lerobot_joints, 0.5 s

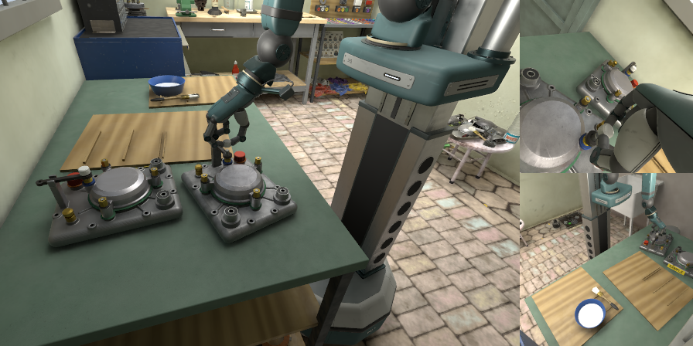R joints 4 38 135 -31 0, 489 -18 916, 0 0 -100, 100 -8 0, 6, tips 18 32 106, 18 60 108, 7 45 63. Torso joints 746. Base. Camera 695 500 1251, -40 -70 -59, -88 47 6
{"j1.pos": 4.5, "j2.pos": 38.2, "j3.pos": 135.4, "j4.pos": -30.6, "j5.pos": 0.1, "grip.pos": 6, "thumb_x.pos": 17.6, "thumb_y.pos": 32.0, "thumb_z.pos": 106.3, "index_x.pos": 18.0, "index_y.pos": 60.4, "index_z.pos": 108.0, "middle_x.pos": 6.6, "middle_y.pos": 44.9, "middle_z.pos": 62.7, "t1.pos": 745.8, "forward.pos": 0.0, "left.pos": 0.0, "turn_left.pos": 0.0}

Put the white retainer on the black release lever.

{"j1.pos": 4.4, "j2.pos": 40.5, "j3.pos": 134.7, "j4.pos": -32.2, "j5.pos": -0.2, "grip.pos": 0, "thumb_x.pos": 18.1, "thumb_y.pos": 37.8, "thumb_z.pos": 103.4, "index_x.pos": 19.0, "index_y.pos": 52.4, "index_z.pos": 104.0, "middle_x.pos": 6.6, "middle_y.pos": 44.9, "middle_z.pos": 62.6, "t1.pos": 745.8, "forward.pos": 0.0, "left.pos": 0.0, "turn_left.pos": 0.0}
